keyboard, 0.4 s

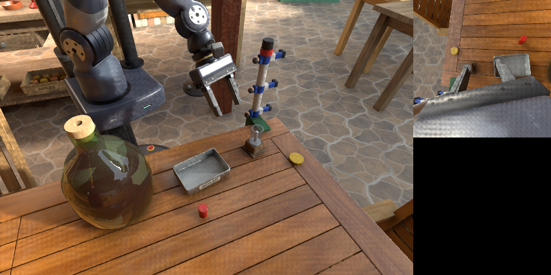R 52 373 473, 40 81 -43, -75 2 -66, 62. Camera 588, -1 72 69, 100 1 0

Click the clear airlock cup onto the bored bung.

> d73 f55 w29 k3 q7 l1
